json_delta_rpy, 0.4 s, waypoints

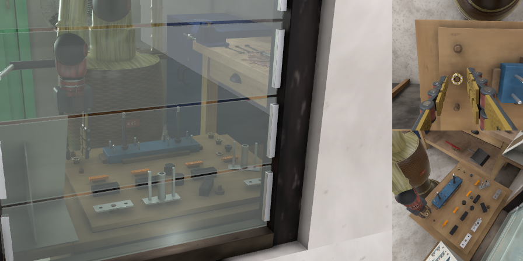R 458 -251 53, 0 0 -100, 0 100 0, 33. Base. Camera 1772 -566 596, -83 43 -34, 45 89 2

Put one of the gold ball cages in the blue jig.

{"arm": {"position": {"x": 0.0, "y": -0.2, "z": -7.2}, "rotation": {"roll": 0.0, "pitch": -0.1, "yaw": 0.0}}, "base": {"forward": 0.1, "left": 0.0, "turn_left": 0.0}}
